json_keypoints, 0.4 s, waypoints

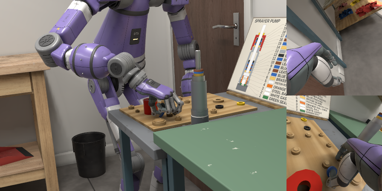R 498 -234 785, 5 21 -98, 91 39 14, 20, tips 18 23 106, 17 72 108, 6 43 74, -10 40 66. L 197 276 435, 0 0 -100, -100 1 0, 34, tips 15 -22 124, 21 -72 125, 4 -71 126, -12 -72 122. Base. Camera 1365 -990 1121, -78 59 -22, 62 78 -7
{"right": {"points": [491.4, -259.5, 902.5, 479.9, -241.6, 782.7, 516.2, -226.1, 788.2], "thumb": [17.6, 23.0, 105.9], "index": [16.6, 72.2, 107.6], "middle": [6.4, 43.4, 73.8], "ring": [-9.7, 40.0, 66.0]}, "left": {"points": [196.9, 276.4, 554.5, 169.8, 276.6, 434.5, 224.0, 276.3, 434.5], "thumb": [15.2, -22.3, 124.4], "index": [21.0, -71.8, 125.3], "middle": [4.1, -71.4, 125.6], "ring": [-12.4, -72.1, 121.6]}, "base": [0.0, 0.0, 0.000]}

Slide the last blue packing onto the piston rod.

{"right": {"points": [492.3, -268.8, 919.0, 467.9, -246.5, 801.6, 507.7, -228.8, 804.8], "thumb": [15.0, 18.7, 107.6], "index": [16.6, 71.7, 107.5], "middle": [6.4, 43.4, 74.0], "ring": [-9.8, 39.9, 65.5]}, "left": {"points": [197.7, 276.3, 554.9, 170.7, 276.2, 434.9, 224.3, 276.2, 434.8], "thumb": [15.2, -22.6, 124.3], "index": [21.0, -71.4, 125.6], "middle": [4.1, -72.3, 125.4], "ring": [-12.5, -72.5, 121.7]}, "base": [-0.1, -0.1, 0.000]}
